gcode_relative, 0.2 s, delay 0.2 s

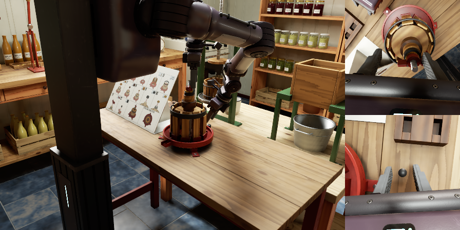R 530 -32 48, -5 47 -88, 100 10 0, 38. L 378 -56 255, 0 0 -100, -81 -58 0, 76. Base. Camera -487 -757 564, 67 64 -38, 69 -73 1

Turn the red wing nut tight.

T1 G91 G1 X-0.5 Y0.2 Z0.3
T2 G91 G1 X-6.7 Y-3.8 Z0.2 A0.0 B0.0 C0.0 S76.3
